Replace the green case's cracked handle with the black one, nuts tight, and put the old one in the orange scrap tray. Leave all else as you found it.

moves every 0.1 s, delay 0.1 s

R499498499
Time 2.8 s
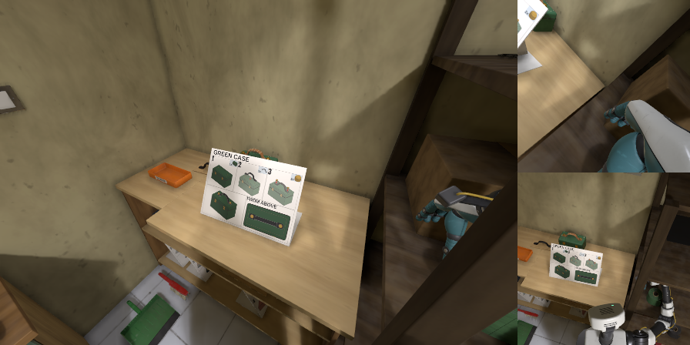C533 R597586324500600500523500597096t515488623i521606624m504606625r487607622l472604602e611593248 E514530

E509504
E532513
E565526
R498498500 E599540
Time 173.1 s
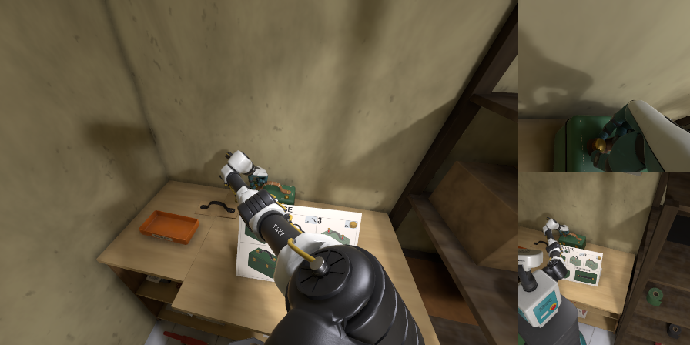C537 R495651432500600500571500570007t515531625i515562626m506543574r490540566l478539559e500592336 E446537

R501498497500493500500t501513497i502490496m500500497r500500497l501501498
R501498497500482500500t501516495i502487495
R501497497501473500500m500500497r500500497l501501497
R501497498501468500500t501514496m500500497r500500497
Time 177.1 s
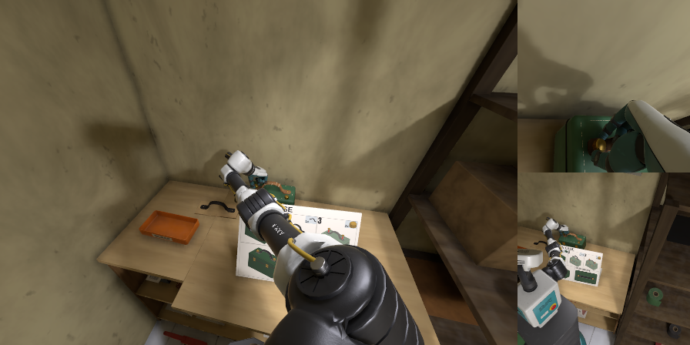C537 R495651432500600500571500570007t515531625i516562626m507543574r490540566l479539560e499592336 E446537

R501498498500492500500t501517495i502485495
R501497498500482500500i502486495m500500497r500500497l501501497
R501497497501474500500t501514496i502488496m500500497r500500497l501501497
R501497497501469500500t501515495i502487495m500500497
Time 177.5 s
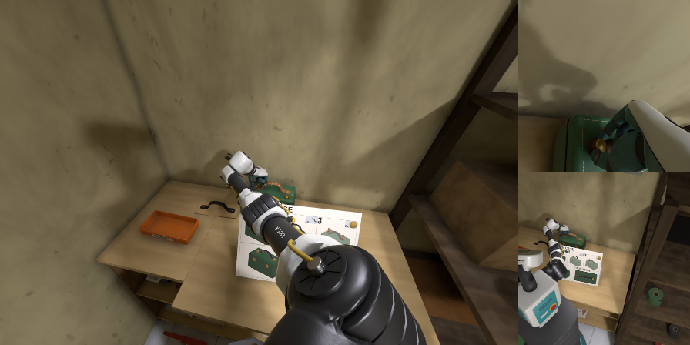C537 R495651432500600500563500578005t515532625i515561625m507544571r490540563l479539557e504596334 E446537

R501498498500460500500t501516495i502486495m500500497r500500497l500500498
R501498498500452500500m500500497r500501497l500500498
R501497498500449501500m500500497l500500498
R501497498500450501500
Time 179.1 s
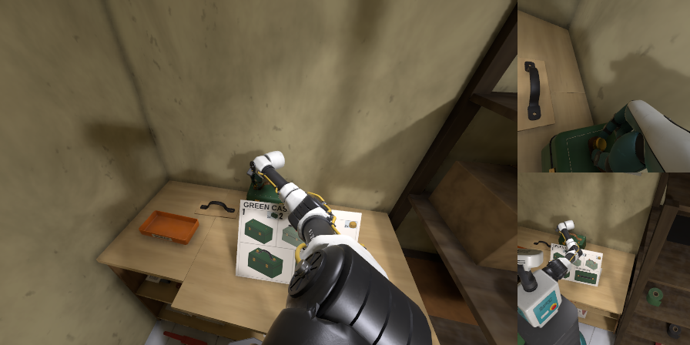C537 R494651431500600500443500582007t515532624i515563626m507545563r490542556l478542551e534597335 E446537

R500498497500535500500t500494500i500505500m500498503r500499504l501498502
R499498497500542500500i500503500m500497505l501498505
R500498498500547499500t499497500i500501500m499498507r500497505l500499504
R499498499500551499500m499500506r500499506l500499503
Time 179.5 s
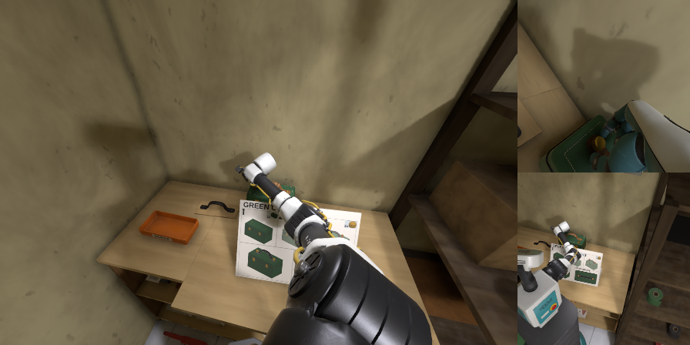C537 R494651431499600500487500599014t516527625i515568626m507542567r490541559l479540554e531602333 E446537

R499498499500552499500m500500503l500500503
R498498498500545500500m500500502l500500503
R499498498500536499500m500500502r500500502l500500503
R501498498500530499500m500501503
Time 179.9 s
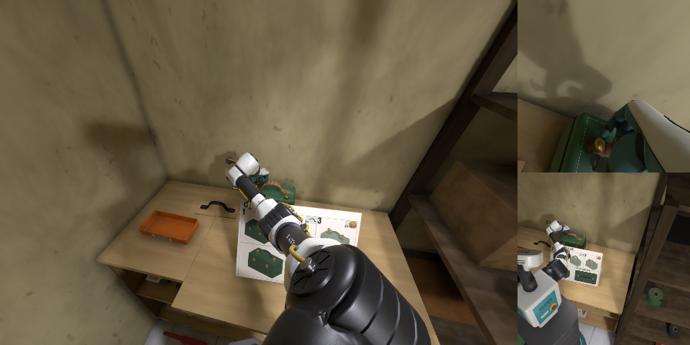C537 R495651432499600500548500587014t515526624i515568626m506542571r490540565l478540557e514602332 E446537

R500498498500525499500m500501502r500500501
R500498497500516500500l501500501
Rm500501501
hold
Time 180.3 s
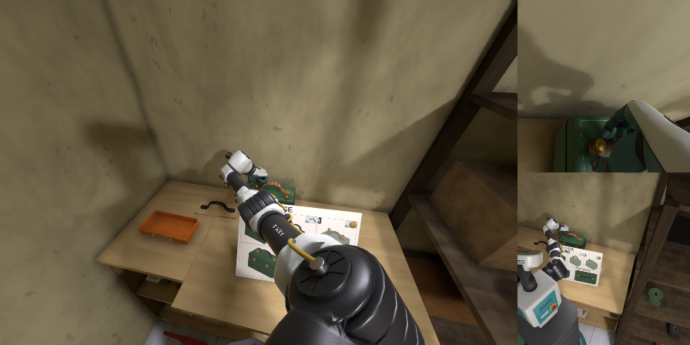C537 R495651432499600500571500570015t515526624i515568626m507543573r490540566l479539559e500592336 E446537

hold
Rt500505500i500494500
R500497497
Rt500505500i500494500
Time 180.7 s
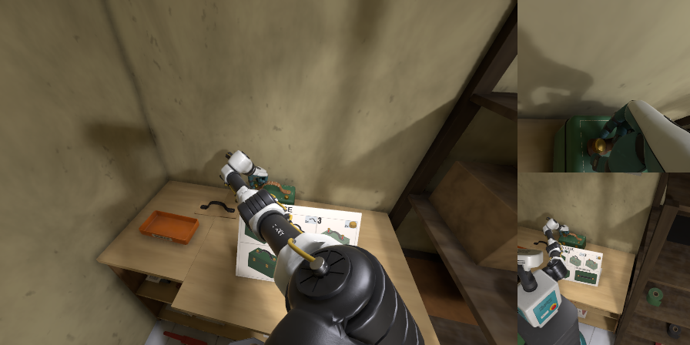C537 R495651432499600500571500570012t515528624i515565626m507544574r490540566l479539559e500592336 E446537

R500497497500499500500t500502500i501494500
Rt500503499i500495499
R501497497500497500500t501507498i501492497m500500497r500500497l500500498
R501498498501489500500
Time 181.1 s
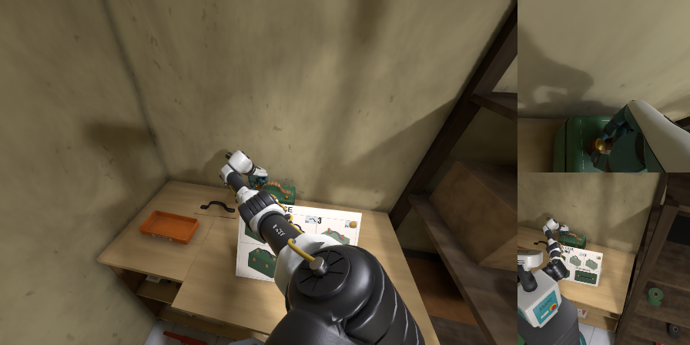C537 R495651432500600500570500571008t515530624i515562626m507544574r490540566l479539559e500593336 E446537

R500497498501478500500t500509498i501491497m500500497r500500497l500500497
R500497497500471500500m500500497r500500497
R501497497500465500500m500500497r500500497l501501498
R501497498500458500500t500507498m500500497r500500497l501501498
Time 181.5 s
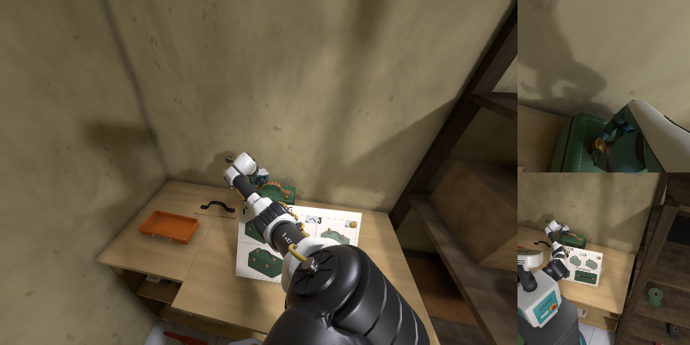C537 R494651431500600500547500588006t515532624i515562626m507544570r490540562l479539556e510600333 E446537

R500497498500451500500
R500497498500449500500m500500497r500501498l500500498
R500497498500451501500
R500497498500455501500
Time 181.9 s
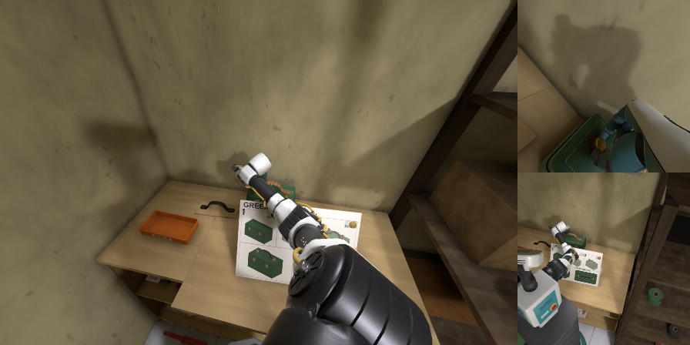C537 R494651431501600500485500599006t515532624i515562626m507544567r490540559l479540554e527603332 E446537

R500497497500460501500m500500498r499501499l500501499
R500497497501471501500
hold
R500497498500496501500r500501499l500500499
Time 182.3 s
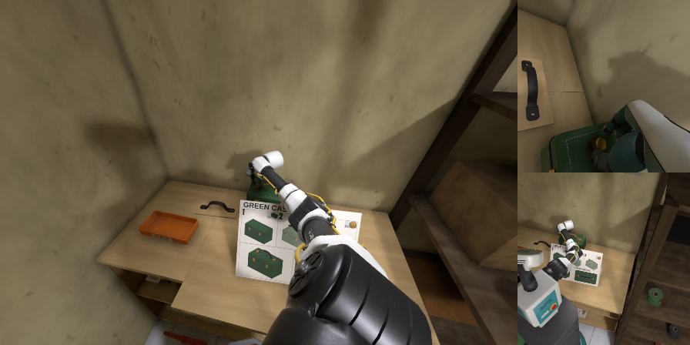C537 R494651431500600501442500581006t515532624i515562626m507544565r490541558l478541553e534597335 E446537

hold
hold
hold
Rt501504499i501493498
R500498497500503500500t500501500i500499500
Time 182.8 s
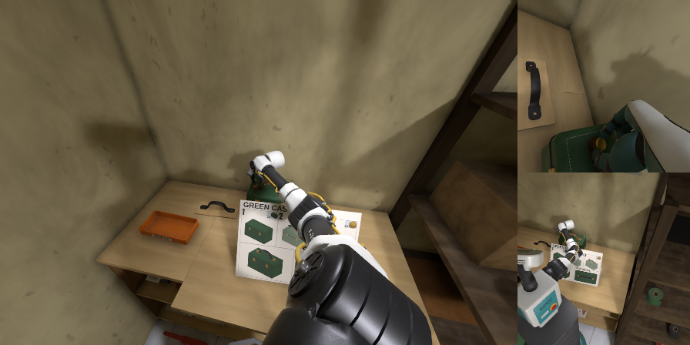C537 R494650431500600501441499580006t514532624i515562626m507544565r490542557l478541552e534597335 E446537

R501498497500515500500t500498500i500502500
R501498497500528500500t500496500i500504500
R501498498500537500500t500495500i500504500
R500498498500543500500t500497500
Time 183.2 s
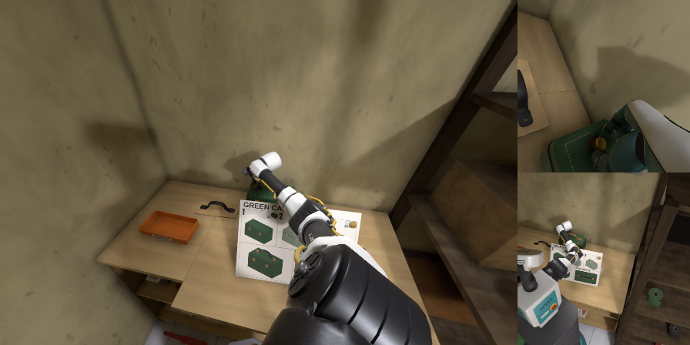C537 R494650431500600500462500592011t514529624i515565626m507544565r490542557l478541552e534599334 E446537

R499498499500548500500m500500502r500500502l500500502
R499498499500552500500t501499500l500499503
R499498499500551499500m499499507r500498506
R499498498500544499500l501497504
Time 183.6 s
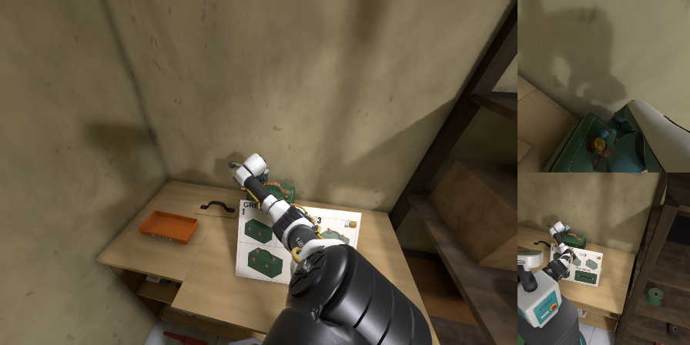C537 R494650432499600500524500597014t515527624i515567626m507544566r490542559l478540554e523604332 E446537

R499498498500535499500i500500499m500500504r500499505l501498503
R501498498500531499500m500500502r500500502l501499503
R501498498500524499500m500500502r500500502
R500498497500514499500m500500502
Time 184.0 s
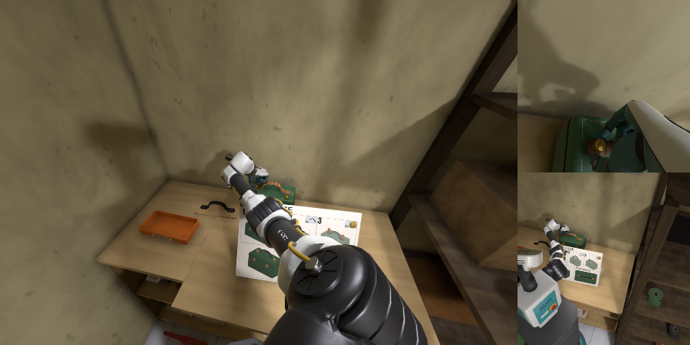C537 R495651432499600500566500575014t515526624i515567625m506543572r490540565l479538558e505597334 E446537

Rm500500502l500500501
Rm500501502
Rl500501501
R501497497t500504500i500497500
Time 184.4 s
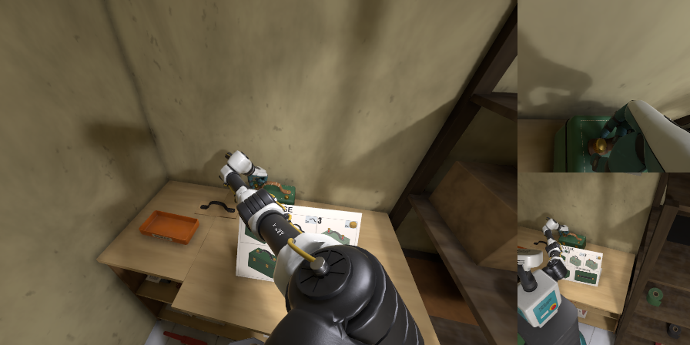C537 R494651432500600500572500570014t515526624i515568625m506543574r490540566l479538559e499592336 E446537

R501497497i500495500
R501497497t500505499i500496499m500500498r500500499l500500499
R501497497500499501500t500504500i500496500m500500499r500500501l501500500
Rt500499500i500497500m499500500
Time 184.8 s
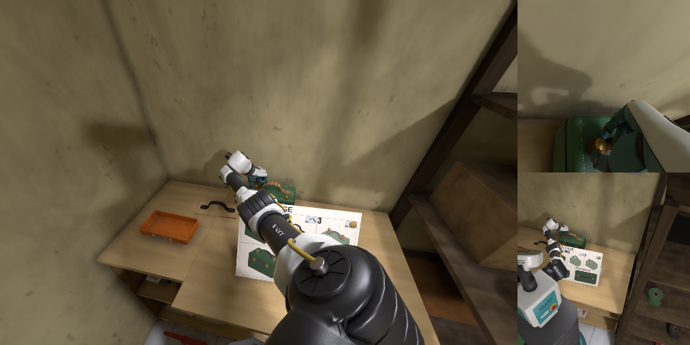C537 R494651432500600500571500570009t515530624i515564625m506544574r490540565l478539559e499592336 E446537

R501497497500499500500t500499500i500501500m500500501r500500501l500500501
R501497497500498500500t500504499i500497499m500500499r500500498l500500499
R501497498500490500500t501506498i501496498m500500497r500500497l500500497
R501497498500479500500t501507499i501494499
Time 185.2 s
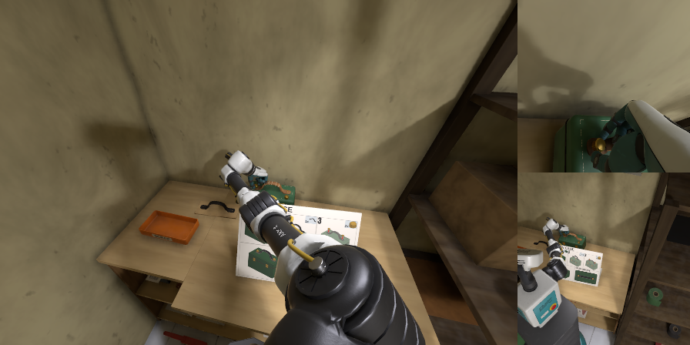C537 R495650431500600500569500572008t515530624i515563625m506544573r490540565l479539559e501593335 E446537

R501497498500472500500t500506499m500500497r500500497
R501497498500466500500m500500497r500500497l501501498
R500497498500458500500t499506499m500500497l501501498
R500496498500451500500i500494499m500500497r500500497l500501498
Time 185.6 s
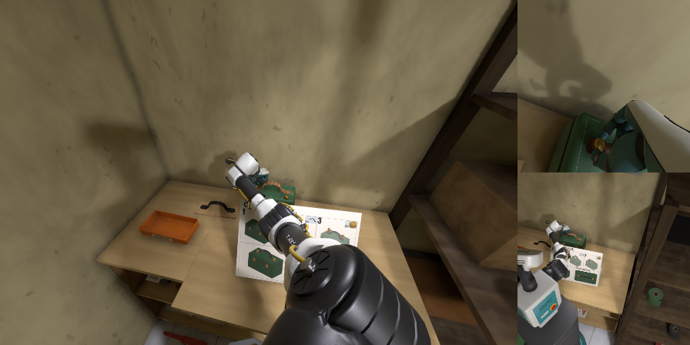C537 R495650431500600500537500593006t516532624i516562625m506544569r490540562l479540556e513602332 E446537

R500496498500447501500m500500497l500500498
R500496498500449501500
R500496498500453501500i501493498m500500497r500501498l500501498
R499496498501458501500
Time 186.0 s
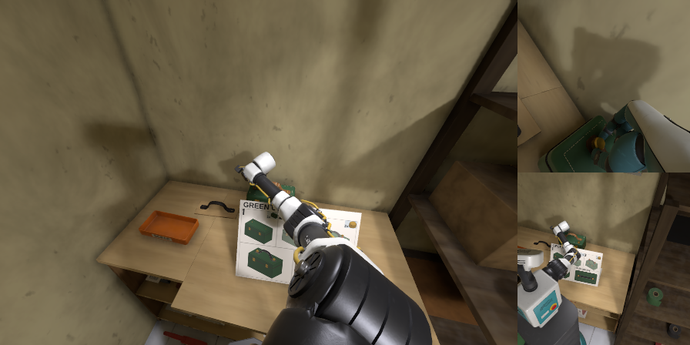C537 R494650431501600500471501596005t516533624i515563626m506544566r490540559l479540553e531602332 E446537

R499495498501471501500
R499495498500486501500r500501499
R500496497500496501500i501492498r499502499
Rm500501500
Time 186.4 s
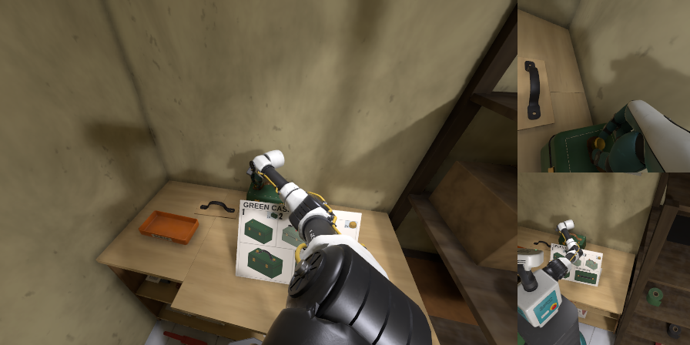C537 R494650431500600500441500581006t515533624i515563626m506544564r490541558l478541552e534597335 E446537

hold
R500497497500500500500
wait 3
R500497498t501503499i501494498
R500497498500503500500t500501500i500498500
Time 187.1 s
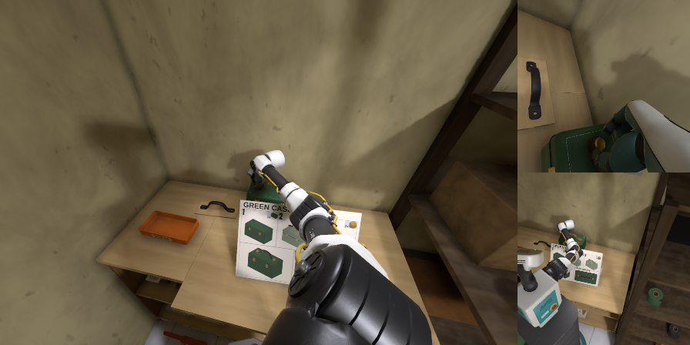C537 R494650431500600501440500580006t515533624i515563626m506545564r490542557l478541552e535597335 E446537

R500497498500516500500t500499500i500501500
R500497497500529500500t500497500i500504500
R500498497500539500500t500495500i500505500
R500499498500546500500
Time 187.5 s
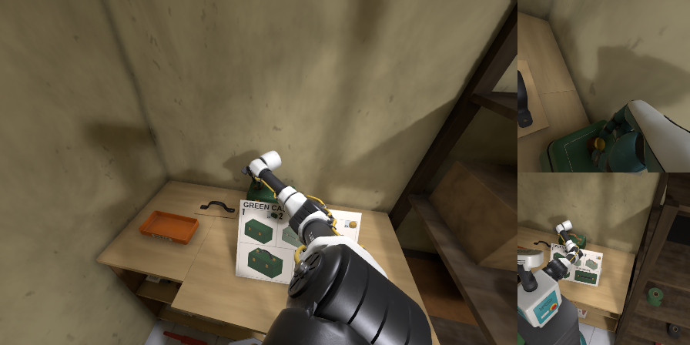C537 R494649431500600500462500592010t515531624i515566626m506545564r490542557l478541552e534599334 E446537

R500500499500551500500
R500500499500553500500m500500502r500500503l500499502
R499499499500550500500i500499500m500497505r500500504l501497503
R499499498500542499500m500499504r500500504l501497504
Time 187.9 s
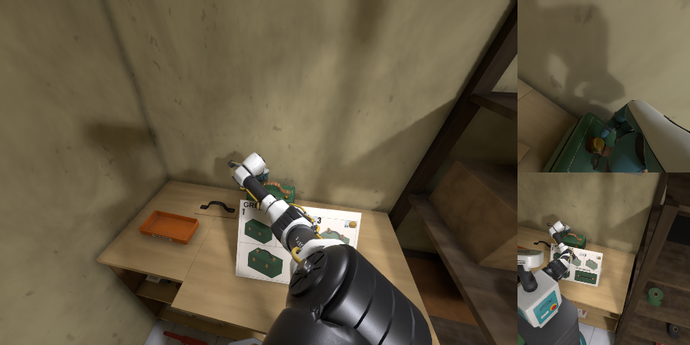C537 R495650431499600500527500596015t514527624i515569626m506545565r490542559l478541553e522603332 E446537

R500499498500535499500r500500503l501498503
R501499498500530499500t501499500m500500502r500498504
R500498498500521499500m500500502r500498504l500500502
R500497497500510499500m500500502
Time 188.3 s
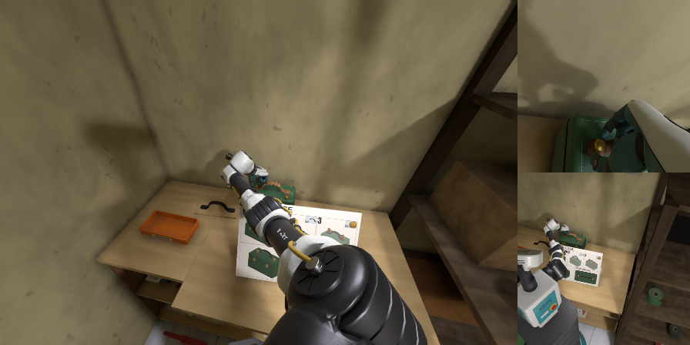C537 R495650432499600500568500574014t515527624i515568626m506543569r490541563l479538557e504596334 E446537

Rm500500502
Rm500500502r500500501l500501501
R501498497500500500500m500500502
Rm500500502l500501501
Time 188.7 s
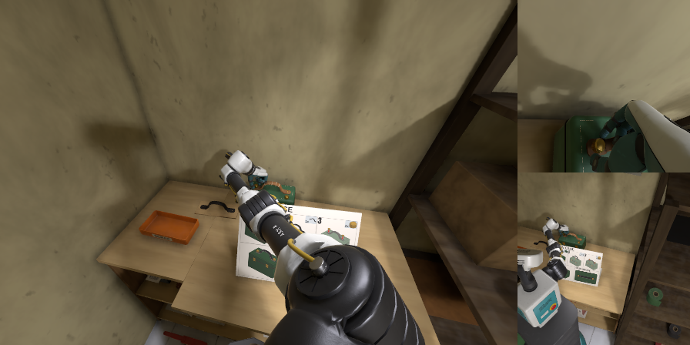C537 R495650432500600500571500570014t515526624i515568626m507543571r490540566l478539558e500593336 E446537

Rm500500502
hold
Rt500502500i500495499m500501501
Rt500510500i500493500
R500497498t500505500
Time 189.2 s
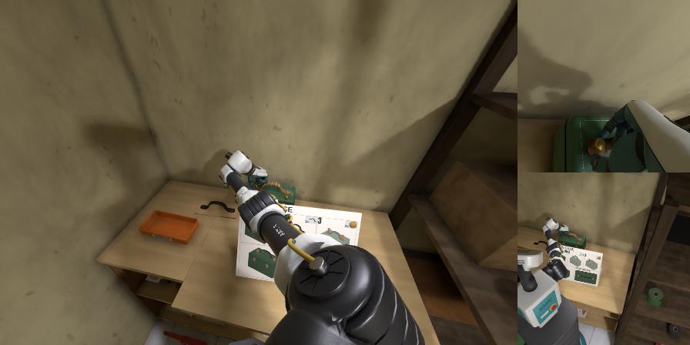C537 R495650432500600500571500570013t515527624i515565626m507543574r490540566l478539559e500593336 E446537

Rt500505500i501495500
R500497498500499500500t500502499i501496499
Rt500507498i501492498m500500498r500500498l501500499
Rm500500497r500500497l501500497
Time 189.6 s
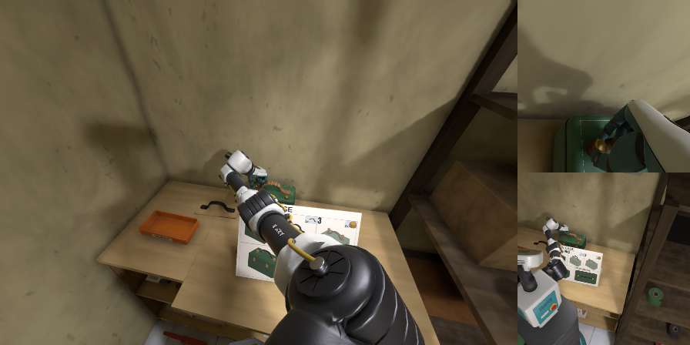C537 R494650432500600500571500571007t515531625i516562626m507544574r490540566l478539559e500592336 E446537

R501497498500492500500t500505498i500495498m500500497
R501497498500481500500i501495498m500500497r500500497
R501497497500472500500t501504499i501496498m500500497r500500497l500501498
R501496497501467501500m500500497
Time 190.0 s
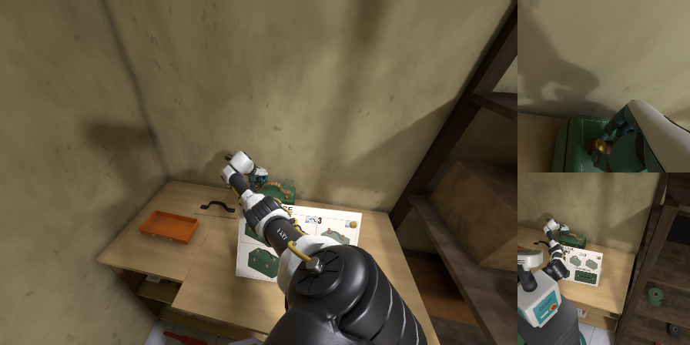C537 R495650432500600500559500581007t515531624i515561625m507544570r490540563l479539556e504596334 E446537

R500496498500460501500r500501498
R500496498500452500500t500505499i501494499
R500495498500448500500t499505499
R500496498500449501500t500506498i501493498m500500499r500501499l500500499
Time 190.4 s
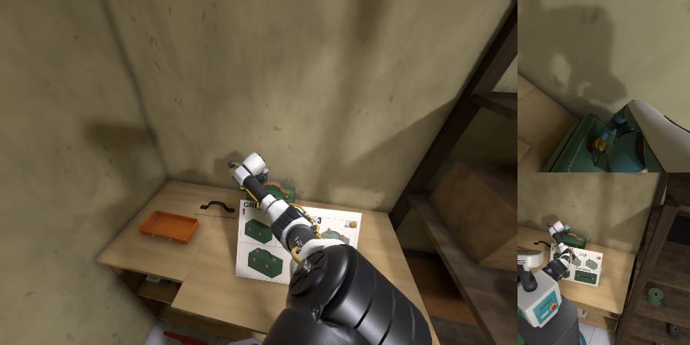C537 R494650431501600500507500600007t515532624i516562626m507544568r490541560l478540555e522603332 E446537

R500496498500454501500i501491497m500500498r500501498
R500496498501458501500t501506498l500501498
R500496498501468501500t501506499m500500498r500501498
R500496499500483501500
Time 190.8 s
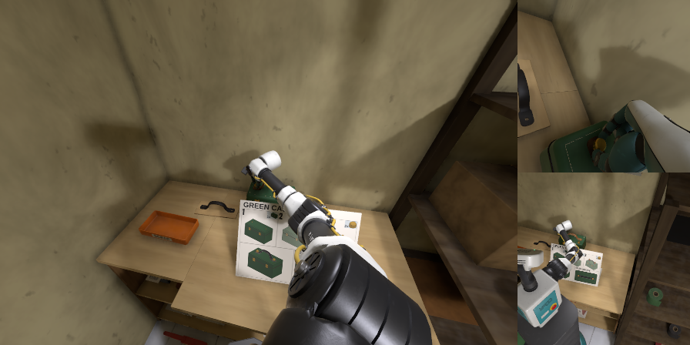C537 R494650431501600501448500586006t515532624i516562625m507544566r490542559l478541553e534599334 E446537

Ri501492498
R501498498
hold
R501498498t502508498i501493498m500501499
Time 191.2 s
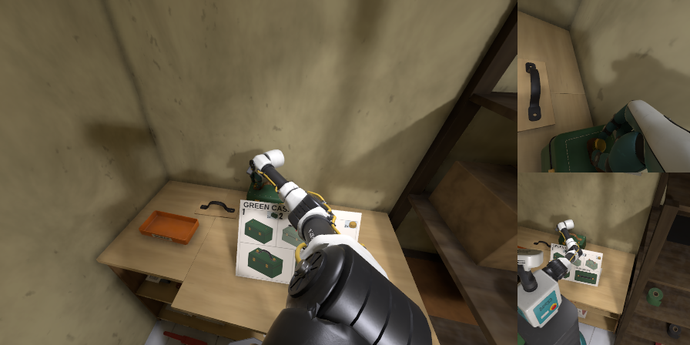C537 R494649431500600500441500581006t515531624i516561625m507544565r490542558l478541553e534596336 E446537

R500495498t502505499i501495499m499500500
R500492496t502504499m500500501r500499501l501499501
R500491492m500499502r500499502
R499492486i500495499m500500502l501499502
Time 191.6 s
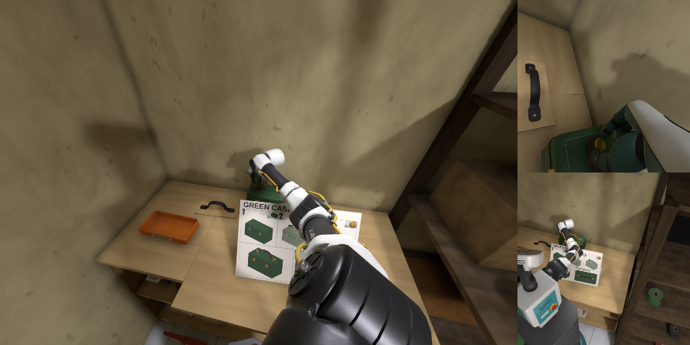C537 R494648431500600500441500581007t516531624i516561626m507544565r490542558l478541553e535596336 E446537

R497495479t500505499m500500502
R495497476
R496505479
R497510486
